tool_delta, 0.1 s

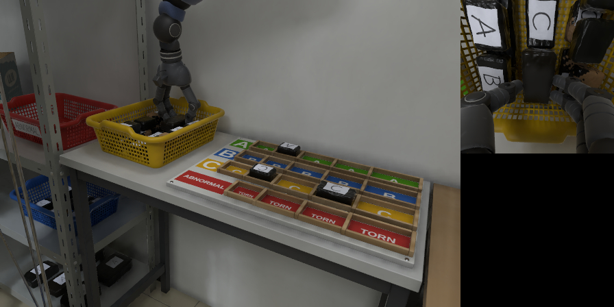R -140 339 1064, 10 98 15, -86 1 52, 48, tips 0 -36 177, 15 34 178, -15 35 178. Base. Camera 398, 2 39 92, 100 -5 0

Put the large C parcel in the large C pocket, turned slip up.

R499500496500500500485t500504499i500496499m500498499
